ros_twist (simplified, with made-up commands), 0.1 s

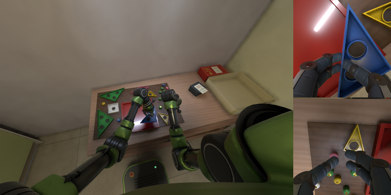R 457 -320 132, -1 0 -100, -9 100 0, 12, tips 0 -15 145, 12 14 147, -12 14 147. L 487 -130 107, 5 1 -100, -80 -59 -5, 0, tips 0 7 144, 12 -7 146, -12 -7 146. Base. Camera 105 -20 868, 58 -15 -80, -25 -97 0

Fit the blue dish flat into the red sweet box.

right_twist: {linear: {x: 0.000, y: 0.000, z: 0.000}, angular: {x: 0.00, y: 0.00, z: 0.00}}
right_gripper: {position: 0.012}
right_thumb: {thumb_x: 0.000, thumb_y: 0.000, thumb_z: 0.000}
right_index: {index_x: 0.000, index_y: 0.000, index_z: 0.000}
right_middle: {middle_x: 0.000, middle_y: 0.000, middle_z: 0.000}
left_twist: {linear: {x: -0.010, y: -0.005, z: -0.018}, angular: {x: 0.00, y: 0.00, z: 0.00}}
left_gripper: {position: 0.000}
left_thumb: {thumb_x: 0.000, thumb_y: 0.000, thumb_z: 0.000}
left_index: {index_x: 0.000, index_y: 0.000, index_z: 0.000}
left_middle: {middle_x: 0.000, middle_y: 0.000, middle_z: 0.000}
cmd_vel: {linear: {x: 0.000, y: 0.000}, angular: {z: 0.00}}
